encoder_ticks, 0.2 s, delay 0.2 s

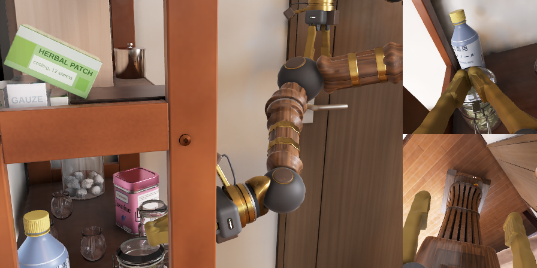R joints 119 5 83 81 118 90 -105, 429 45 332, 0 0 -100, 0 -100 0, 100. L joints 81 9 -58 102 -162 -61 66, 368 725 125, 56 80 -21, 82 -58 0, 0. Torso joints 325. Camera -39 1127 429, 60 -76 -26, -78 -62 0
3399,2100,2994,2974,3390,3075,854,100,2970,2147,1383,3208,208,1359,2799,0,325

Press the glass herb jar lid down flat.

3398,2101,2994,2976,3390,3074,855,100,3008,2058,1397,3395,228,1266,2819,0,326
